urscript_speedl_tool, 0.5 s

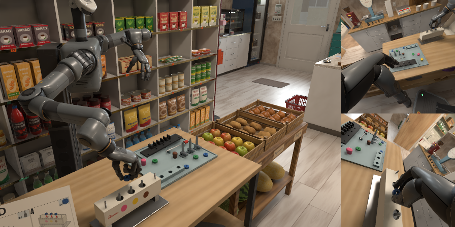R -158 592 807, 0 100 -1, 95 0 32, 17, tips 17 28 124, 25 61 125, 6 62 124, -14 43 56. L -194 396 1466, -34 92 -18, -80 -19 56, 96, tips 17 13 122, 29 -106 123, 6 -107 125, -18 -107 121. Base. Camera 1616, 0 40 92, 100 0 0

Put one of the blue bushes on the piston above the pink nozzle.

speedl(in_tool([-0.081, -0.063, 0.021, -0.01, 0.00, 0.28]), a=5) # right
rq_move(250) # right
set_thumb([0.000, 0.000, 0.000]) # right
set_index([0.000, 0.000, 0.000]) # right
set_middle([0.000, 0.000, 0.000]) # right
set_ring([0.000, 0.000, 0.000]) # right
speedl(in_tool([0.000, 0.000, 0.000, 0.00, 0.00, 0.00]), a=5) # left
rq_move(0) # left
set_thumb([0.000, 0.000, 0.000]) # left
set_index([0.000, 0.000, 0.000]) # left
set_middle([0.000, 0.000, 0.000]) # left
set_ring([0.000, 0.000, 0.000]) # left
set_base([0.000, 0.000, 0.000])
